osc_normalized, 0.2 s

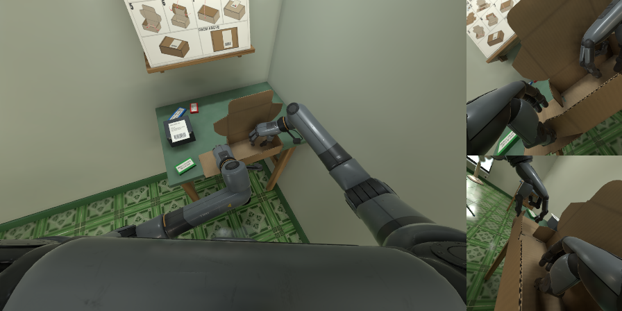R 573 -99 824, 1 23 -97, 6 97 23, 24, tips 18 27 124, 25 68 125, 6 68 124, -13 40 67. L 465 48 852, 25 11 -96, -88 -40 -27, 45, tips 17 -16 123, 26 -77 125, 6 -77 125, -13 -40 66. Base. Head 2 58. Camera 113 2 1446, 53 2 -85, 3 -100 0

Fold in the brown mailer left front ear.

[0.000, 0.000, 0.000, 0.000, 0.000, 0.000, 0.30, -0.006, -0.008, -0.004, 0.000, 0.000, 0.000, 0.000, 0.000, 0.000, 0.000, 0.000, 0.000, 0.207, -0.044, 0.001, -0.058, 0.124, -0.005, 0.08, 0.000, 0.000, 0.000, 0.000, 0.000, 0.000, 0.000, 0.000, 0.000, 0.000, 0.000, 0.000, 0.000, 0.000, 0.000, 0.000, 0.000]
